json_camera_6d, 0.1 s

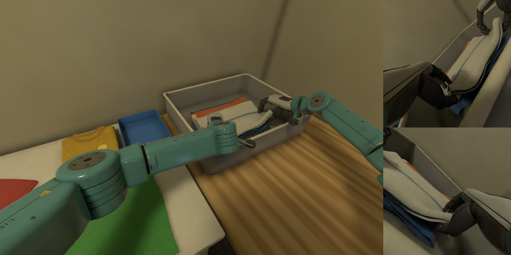R 311 -54 716, -17 49 86, -44 -81 38, 34, tips 15 21 125, 21 69 126, 4 70 126. L 82 20 631, -2 46 89, 5 89 -46, 33, tips 15 -22 124, 22 -69 126, 4 -71 126. Base. Head -6 41. Camera 502, 0 -75 -66
{"right": {"position": [0.311, -0.054, 0.716], "rotation": [-0.883, 0.313, -0.349, -0.439, -0.814, 0.381], "gripper": 0.034, "thumb": [0.015, 0.021, 0.125], "index": [0.021, 0.069, 0.126], "middle": [0.004, 0.070, 0.126]}, "left": {"position": [0.082, 0.020, 0.631], "rotation": [0.998, -0.034, 0.046, 0.051, 0.887, -0.459], "gripper": 0.033, "thumb": [0.015, -0.022, 0.124], "index": [0.022, -0.069, 0.126], "middle": [0.004, -0.071, 0.126]}, "base": [0.000, 0.000, 0.000], "head": [-0.099, 0.722]}

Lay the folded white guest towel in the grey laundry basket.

{"right": {"position": [0.312, -0.053, 0.712], "rotation": [-0.883, 0.313, -0.351, -0.440, -0.813, 0.381], "gripper": 0.042, "thumb": [0.015, 0.018, 0.125], "index": [0.021, 0.075, 0.125], "middle": [0.004, 0.075, 0.125]}, "left": {"position": [0.082, 0.021, 0.627], "rotation": [0.998, -0.034, 0.046, 0.051, 0.887, -0.459], "gripper": 0.041, "thumb": [0.015, -0.019, 0.124], "index": [0.021, -0.075, 0.125], "middle": [0.004, -0.075, 0.125]}, "base": [0.000, 0.000, 0.000], "head": [-0.098, 0.723]}
